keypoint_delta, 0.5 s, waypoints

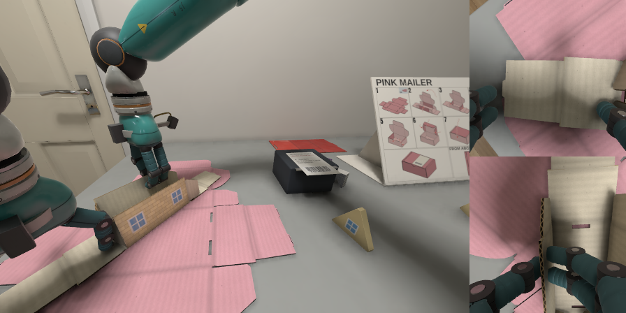R -184 195 295, -2 100 1, 83 2 -55, 0, tips 0 -9 144, 12 5 143, -12 6 144. L -235 223 117, -20 98 8, 55 5 84, 98, tips 0 58 146, 12 -58 147, -12 -58 147. Base. Head -45 25. Camera 1049, 0 42 91, 100 0 0

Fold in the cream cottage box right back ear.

R501509500503500498503500498t500517491i500489496m500489496 L492492532547501485541509478t500503500i500500500m500500500 B500500500
